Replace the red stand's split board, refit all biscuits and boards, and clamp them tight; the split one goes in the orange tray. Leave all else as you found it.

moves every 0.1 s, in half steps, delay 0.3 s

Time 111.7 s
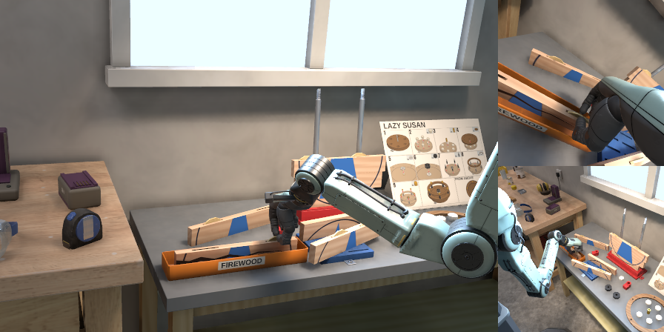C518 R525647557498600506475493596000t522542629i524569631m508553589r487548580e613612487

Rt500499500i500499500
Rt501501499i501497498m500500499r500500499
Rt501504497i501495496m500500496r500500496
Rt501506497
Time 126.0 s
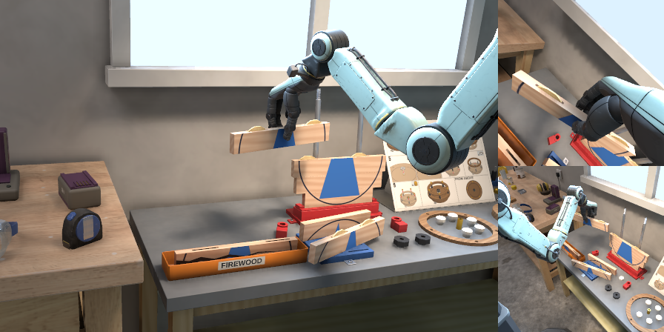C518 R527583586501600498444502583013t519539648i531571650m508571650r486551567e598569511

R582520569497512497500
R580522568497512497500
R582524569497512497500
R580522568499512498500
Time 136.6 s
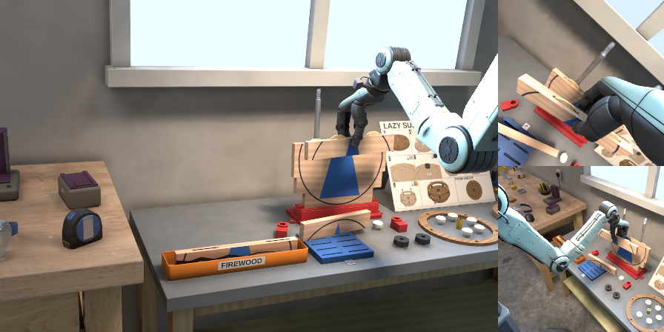C518 R575595613503600492456508589013t519539648i530571650m507571649r486552567e617571518

R487498557
R485508542
R487510528
R492506512
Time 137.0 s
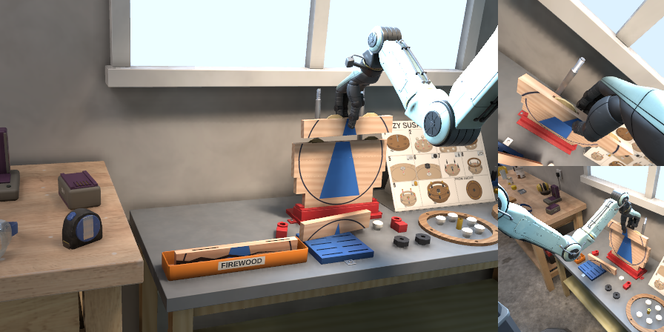C518 R574585630504599490464511593013t519539648i530571650m507571649r486552567e612561535

hold
R501500498500500500500
R501500498
hold
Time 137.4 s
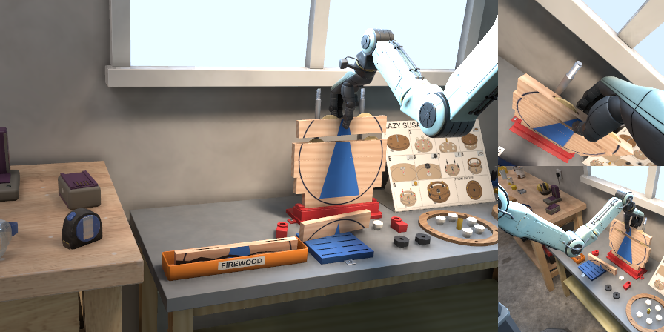C518 R572587636504599490464511593013t519539648i530571650m507571649r486552567e610558539

hold
R500504500
R500508500501500502500t502526490m500489495
R500510500501500504500
R499510502
R499510502499500502500
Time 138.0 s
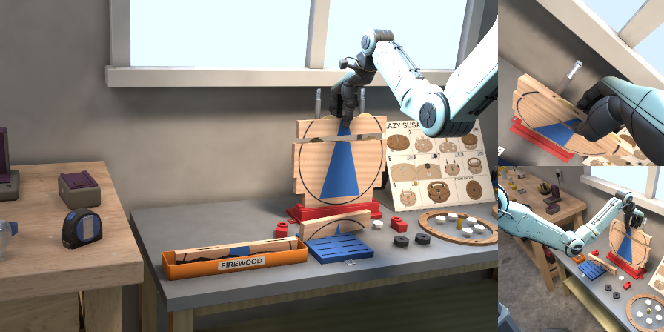C518 R572587636504599490464511593013t519539648i530571650m507571649r486552567e610558539

R500510500
R500508500
R500508500
R501510498
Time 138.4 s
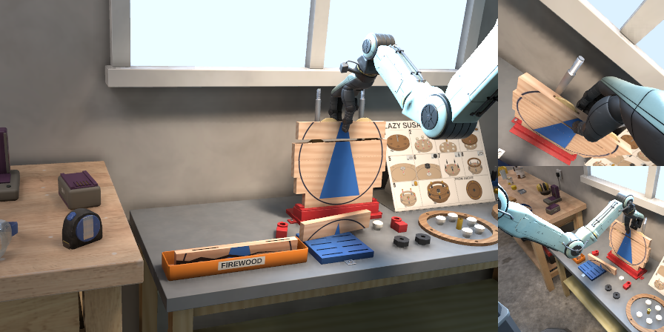C518 R572590636502599490464510593013t519539648i530571650m508571649r486552567e611559538

hold
R500500500
hold
hold
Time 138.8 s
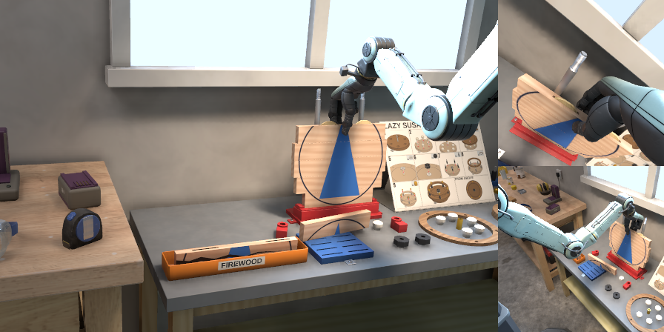C518 R572591636502599490464510593013t519539648i530571650m508571649r486552567e612559538

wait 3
Rt502522492i499488495m499490496
Rt501509497i499495498m500496498
Rt500499500i499500500m501500500
R500498500i499501500m500501500
R499484502i500501500
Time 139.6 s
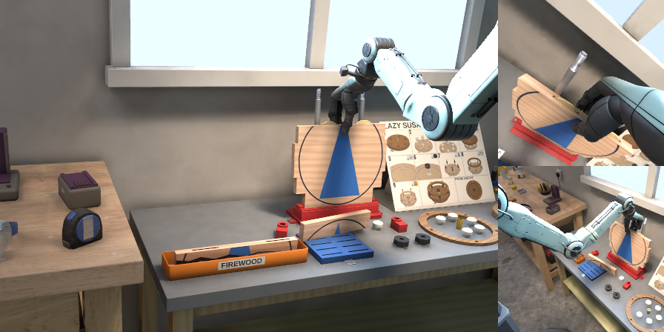C518 R572592636502599490464510593013t519539648i531571650m508571649r486552567e612559538

R499468502t500500499i500501500m499501500
R499452504t500499500i500502500m500502500
R498446501t500494500i500507500m500507500r500499502
R502448480500498500500t500492501i500510500m500509500r500499506
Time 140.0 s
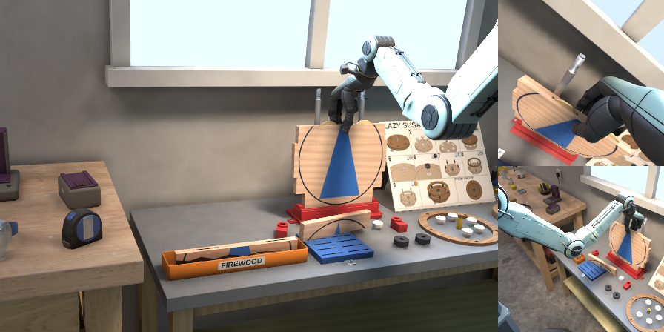C518 R572590636502599490464510593017t519536648i530573650m508573650r486552567e611559538

R508458452t500495501i501507500r500499506
R514486427502496501500m500503500r500499507
R514518412502494501500r500499506
R508552419502494501500r500498505
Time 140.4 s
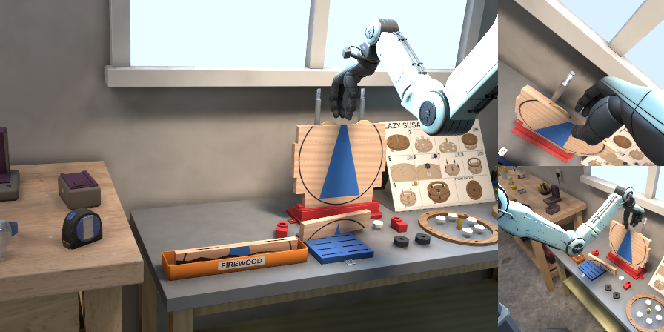C518 R572578633502600491463509593032t519530649i530581650m508581650r487551571e611557540

R498578437502494501500r500499503
R493592448502492501500
R489594453502492501500r500500501
R489592453502494501500
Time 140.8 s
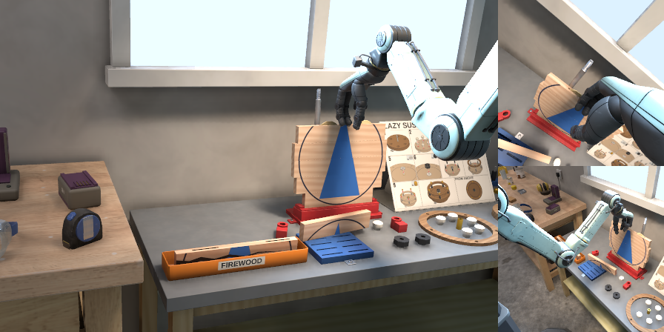C518 R574584616501600494460506591034t519530649i531582650m508582650r487549578e614567526

R492590452504494501500
R494592452504492501500
R493590454504492501500
R492586458504494501500
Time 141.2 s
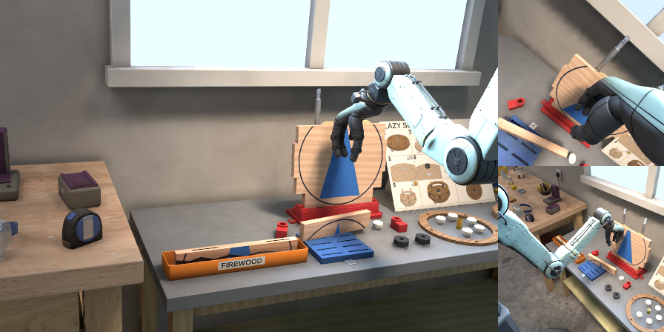C518 R572602607501600495455505589034t519530649i531582650m508582650r487549580e618575510

R491580460503494503500
R493562469503496503500
R498540479502498501500
R499520489
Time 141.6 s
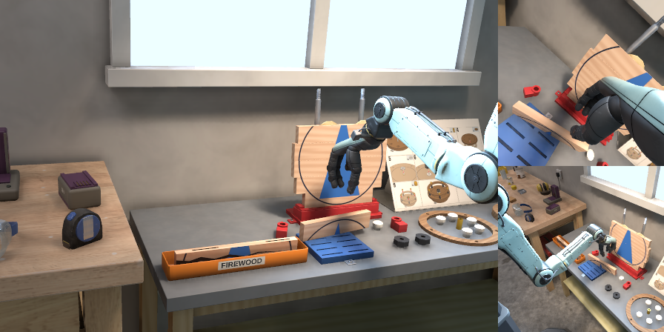C518 R570624596501600498450502587034t519530649i531582650m508582650r487549580e623579497

hold
hold
hold
hold
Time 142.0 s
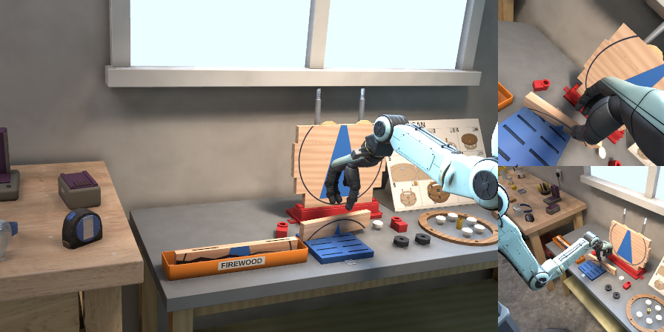C518 R570632592500600499449501586034t519530649i531582650m508582650r487549580e625580491

R491524495502500501500
R483548493502502501500
R488554492
R495546496
R500538500
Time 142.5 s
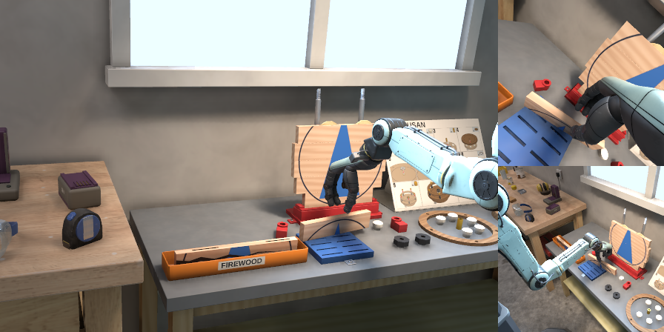C518 R568636592500600500449500586034t519530649i531582650m508582650r487549580e625580491

R500528500
R500516500
hold
hold
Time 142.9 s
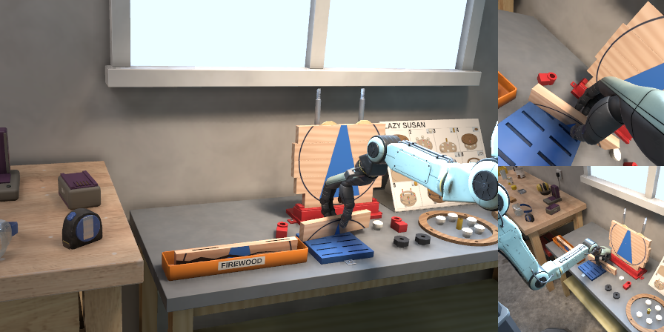C518 R567645591500600500449500586034t519530649i531582650m508582650r487549580e624580491

hold
Rt500505500i500495500m500497500
Rt500507500i500494500m500495500
Ri500494500m500495500
Rt500506500i500494500m500495500
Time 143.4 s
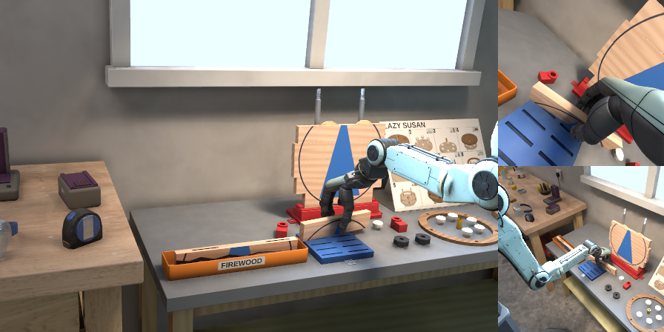C518 R567647591500600500449500586033t519530649i531582650m508582650r487549580e624580491

Rt500505500i500494500m500495500
Rt500506500i500494500m500495500
Rt500500499i500498499m500495500
Rt501507498i499495498m500498499
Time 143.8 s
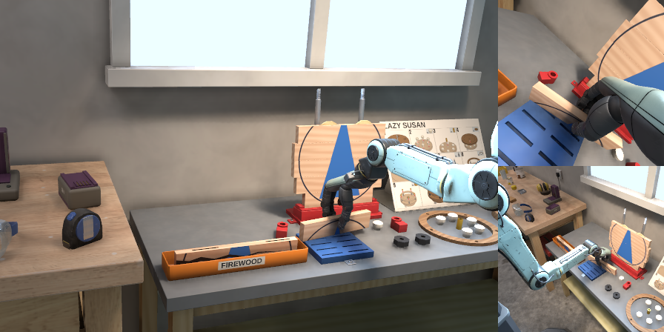C518 R567647591500600500449500586018t519537649i531574650m508576650r487549580e624580491

Rt502518494i498491497m500494497r500500497
Rt503529490i498487496m499490495r500500496
R500496500t503530489i497485495m499488494
R500488500r500500497
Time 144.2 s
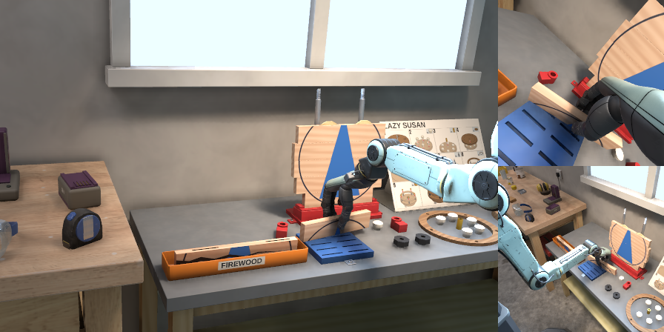C518 R567647591500600500449500586015t519538649i531572650m508573650r487549580e624580491

R499470502r500500497
R501448504r500500497
R503428511498502499500r500501497
R505416518r500501497
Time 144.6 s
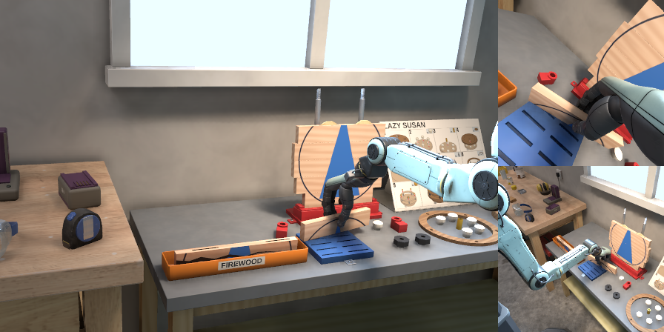C518 R567645591500600500449500586013t519540649i530572650m508572649r487549575e624580491

R506408527498504499500
R507406533496504499500r500501497
R506404535497504497500
R507404533497504497500
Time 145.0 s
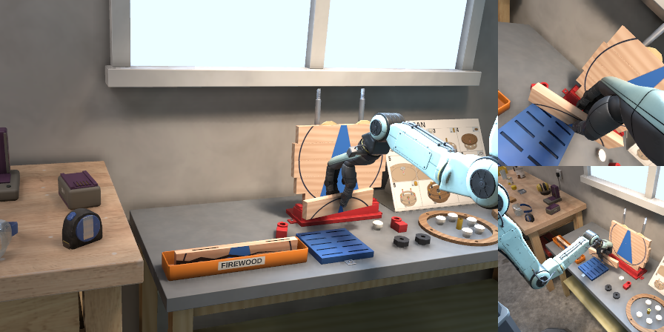C518 R568629594500600500450500587013t519540649i530572650m508572649r487550571e624579492

R508404534496504499500r500501498
R508404536496504499500
R509406540497506497500
R509410545497506497500
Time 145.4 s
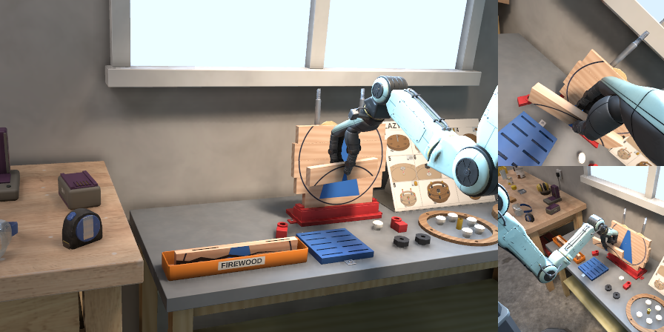C518 R570608601501600497453503588013t519540649i530572650m508572649r487550568e620577502

R511414552496506499500
R513420560496508499500
R514430569495508496500
R511442574495508496500
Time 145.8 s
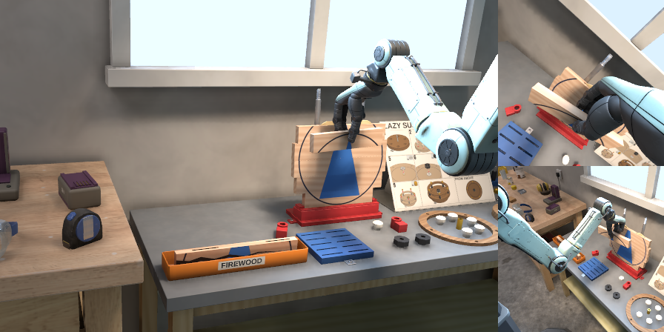C518 R572587611502600495457505590013t519540649i530572650m508572649r487551567e616572516

R503460572497506497500
R493486563499504498500
R487504548
R488512534
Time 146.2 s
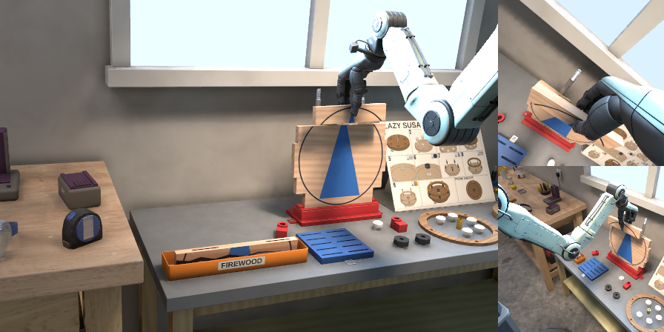C518 R574573626504600491463510592013t519540649i530572650m508572649r487551567e611561535

R492510520
R496504507
hold
hold
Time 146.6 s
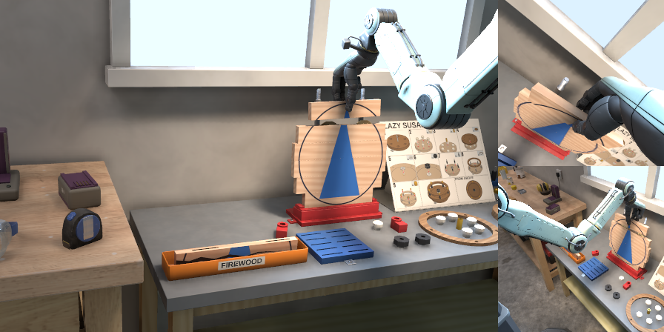C518 R572574636505599490464511593013t519540649i530572650m508572649r487551567e609554543

hold
R498502501501502502500
R498506501
R499508502503502505500
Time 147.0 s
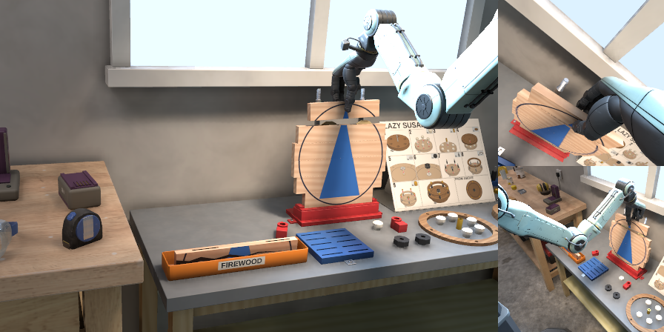C518 R572574636504599490464511593013t519540649i530572650m508572649r487551567e609554543

R498508501503504505500
R498510499
R498512499
R500512500
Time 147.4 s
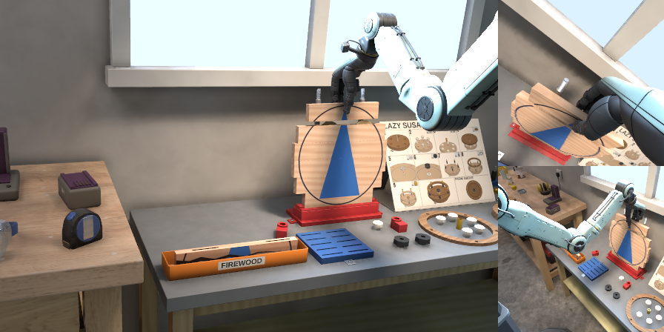C518 R572576637501600492466508594013t519540649i530572650m508572649r487551567e610555542

R500510500
R500510500
hold
hold
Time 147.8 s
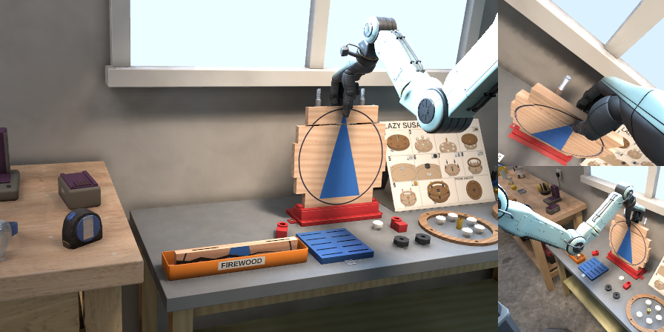C518 R571578637501600492466508594013t519540649i530572650m508572649r487551567e610556541

R500502500
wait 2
Rt503522493i499489496m499491496
R500502500500498500500t501507498i500496499m500497499
Rt500499500i499500500m501500500
R500500500500500500500i499501500m500501500
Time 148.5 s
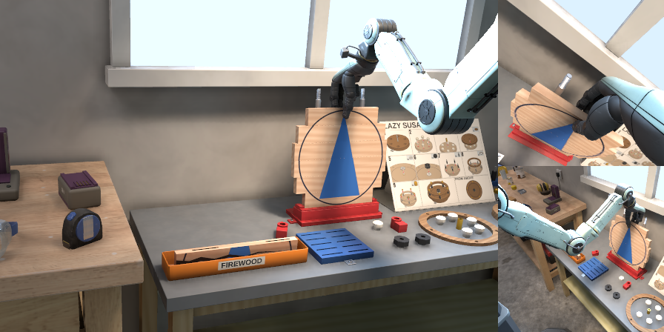C518 R571579637501600492466508594013t519540649i530572650m508572649r487551567e610556541

R499486502
R499468504t500500499i500501500m500501500
R498452506t500498500i500503500m500503500
R498448499t500494500i500507500m500507500r500499504
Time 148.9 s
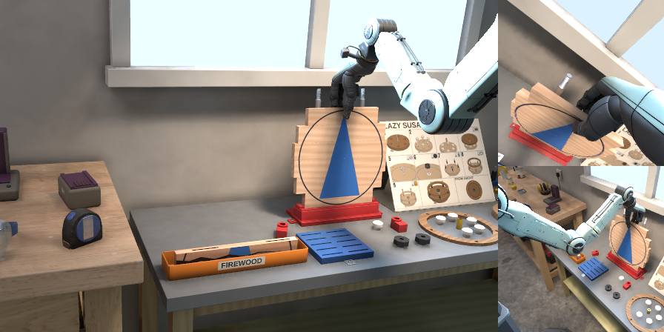C518 R571579637501600492466508594017t519538649i530573651m508574650r487551567e610556541

R500454473500502500500t501491500i500509500m500509500r500498506
R505468443500504500500t501490500i501510499m500511500r500499506
R507494414501506498500t501490500i501510499m500511500r500499507
R508516398501508498500t500490500i500511500m500511500r500499506
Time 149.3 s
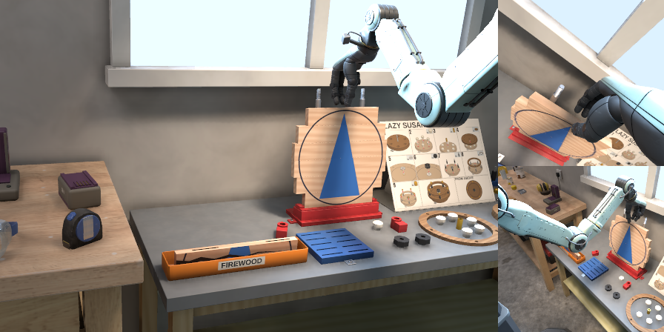C518 R571569637501600492466508594026t518534649i530578651m508579650r487550569e609553544

R497540399500510500500t500489500i500511500m500511500r500499505
R483558411500512500500m500507500
R467574431501514498500m500503500
R456586453501516498500
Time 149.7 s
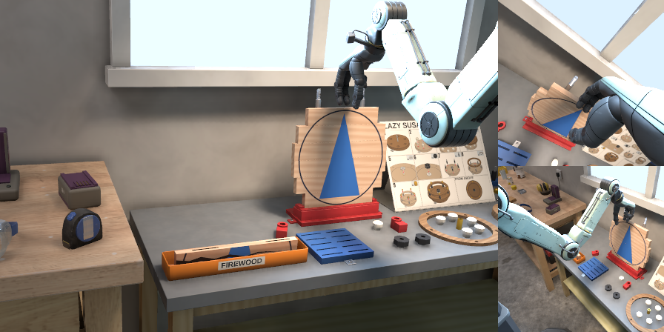C518 R572568620501600494470506595049t519523649i531590650m508591650r487549577e610562533

R449592468500516500500
R445594475502516501500
R444592477502516499500
R444592477502514499500
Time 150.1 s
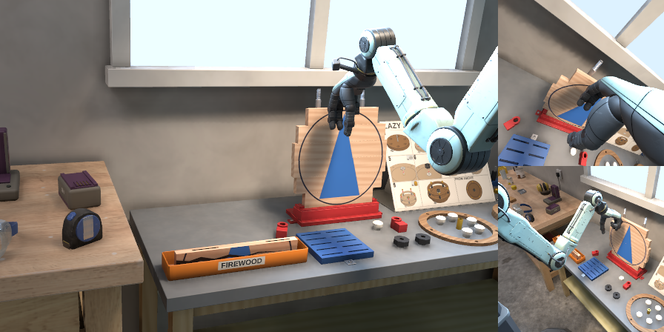C518 R565585604500600495482505598064t519515649i531597650m508598650r487548579e610571516

R446592477504514501500
R446592477504516501500
R444592477504516501500
R444592479504516501500
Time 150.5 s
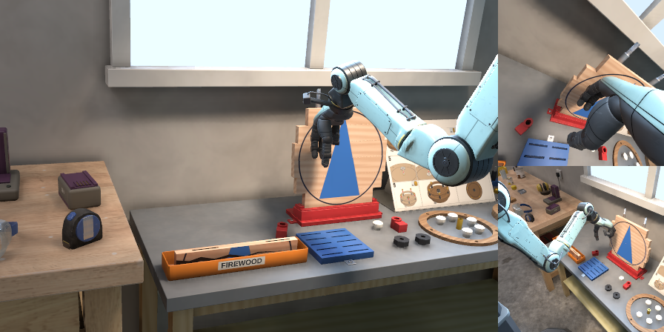C518 R552606599501600496494504600064t519515649i531597650m508598650r487548579e609574507

R446588479502514501500
R451580481502514501500
R463562485504512501500
R474542488502508501500
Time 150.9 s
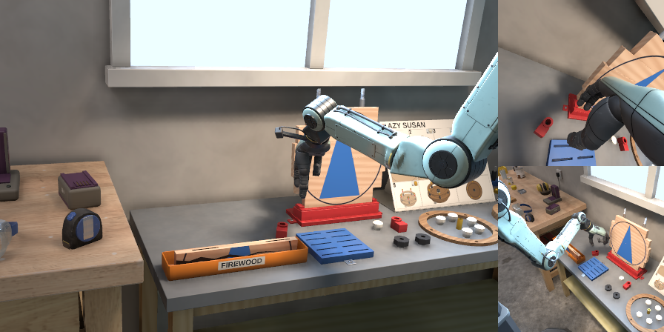C518 R541624595500600498505502600064t519515649i531597650m508598650r487548579e605574504

R487520494
hold
hold
R496514501
